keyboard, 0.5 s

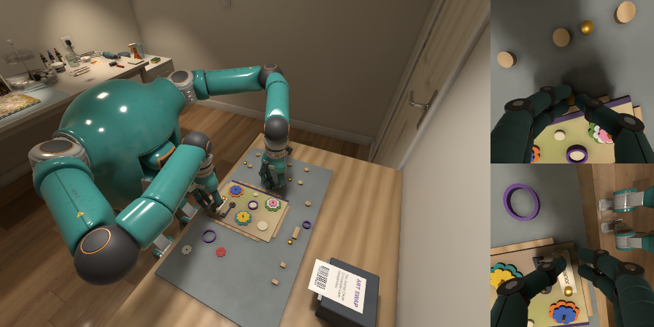R -132 595 466, 0 100 -1, -82 0 58, 12, tips 0 -16 145, 12 14 147, -12 14 147. L 76 611 554, 0 100 0, 64 1 -77, 5, tips 0 12 145, 12 -9 146, -12 -11 146. Base. Camera 641, -2 67 74, 100 3 0

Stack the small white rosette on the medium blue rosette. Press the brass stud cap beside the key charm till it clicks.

R> a25 r17 s66 q1 z13 thumb 0 -2 -1 index 0 3 0 middle 0 4 0 L> a66 r20 s35 e11 x3
